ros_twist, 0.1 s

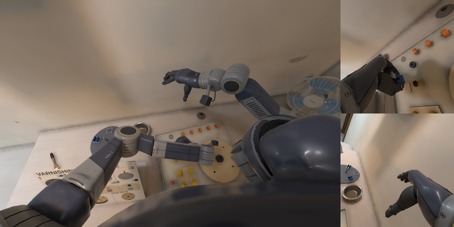R 432 -150 420, 32 27 -91, 70 58 42, 96, tips 15 -12 123, 21 106 124, 4 106 125, -13 107 122, -28 104 102. L 258 -143 120, -7 18 -98, -99 -17 4, 15, tips 15 -24 124, 15 -64 126, 7 -45 63, -10 -41 56, -22 -41 51. Base. Head -17 57. Camera 99 -23 786, 52 -16 -84, -30 -95 0

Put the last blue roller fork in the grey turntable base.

right_twist: {linear: {x: 0.000, y: 0.000, z: 0.000}, angular: {x: 0.00, y: 0.00, z: 0.00}}
right_gripper: {position: 0.096}
right_thumb: {thumb_x: 0.000, thumb_y: 0.000, thumb_z: 0.000}
right_index: {index_x: 0.000, index_y: 0.000, index_z: 0.000}
right_middle: {middle_x: 0.000, middle_y: 0.000, middle_z: 0.000}
right_ring: {ring_x: 0.000, ring_y: 0.000, ring_z: 0.000}
right_little: {little_x: 0.000, little_y: 0.000, little_z: 0.000}
left_twist: {linear: {x: 0.109, y: 0.035, z: 0.058}, angular: {x: -0.03, y: 0.06, z: -1.46}}
left_gripper: {position: 0.000}
left_thumb: {thumb_x: 0.000, thumb_y: 0.000, thumb_z: 0.000}
left_index: {index_x: 0.000, index_y: 0.000, index_z: 0.000}
left_middle: {middle_x: 0.000, middle_y: 0.000, middle_z: 0.000}
left_ring: {ring_x: 0.000, ring_y: 0.000, ring_z: 0.000}
left_little: {little_x: 0.000, little_y: 0.000, little_z: 0.000}
cmd_vel: {linear: {x: 0.000, y: 0.000}, angular: {z: 0.00}}
head: {pan: 0.00, tilt: 0.00}
